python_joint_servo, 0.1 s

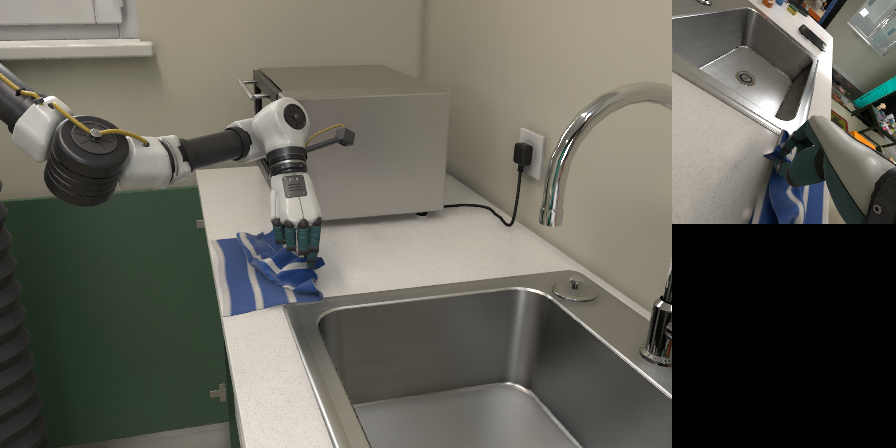R joints 6 53 80 24 -108 125, 300 -655 954, 8 0 -100, -73 -68 -6, 0, tips 16 40 123, 16 55 124, 7 44 63, -10 43 56, -22 42 51. Torso joints 444. Camera -502 -1185 1377, 80 48 -35, 51 -86 0
arm.servo_j([0.107, 0.934, 1.394, 0.414, -1.888, 2.188])
arm.gripper.move(0.000)
arm.move_thumb(0.016, 0.040, 0.123)
arm.move_index(0.016, 0.055, 0.124)
arm.move_middle(0.007, 0.044, 0.063)
arm.move_ring(-0.010, 0.043, 0.056)
arm.move_little(-0.022, 0.042, 0.051)
torso.move(0.444)

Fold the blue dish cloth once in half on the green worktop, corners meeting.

arm.servo_j([0.004, 1.078, 1.453, 0.697, -1.911, 2.217])
arm.gripper.move(0.001)
arm.move_thumb(0.016, 0.048, 0.121)
arm.move_index(0.018, 0.047, 0.121)
arm.move_middle(0.007, 0.045, 0.063)
arm.move_ring(-0.010, 0.043, 0.055)
